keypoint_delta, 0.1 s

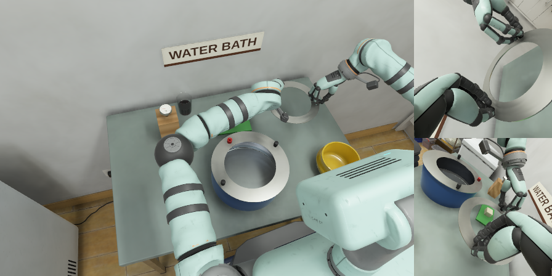R 382 695 569, 4 99 -11, -100 5 2, 6, tips 12 30 105, 19 47 106, 3 49 105. L 222 696 588, -2 95 30, -54 24 -80, 6, tips 13 -30 104, 18 -47 105, 3 -50 105. Base. Camera 870, 1 85 52, 100 -1 0

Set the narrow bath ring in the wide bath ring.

R471493457492499498503499499t502510497i499492497m501497498 L468492462505500503500503493t501491497i499505498m500505498 B500500500
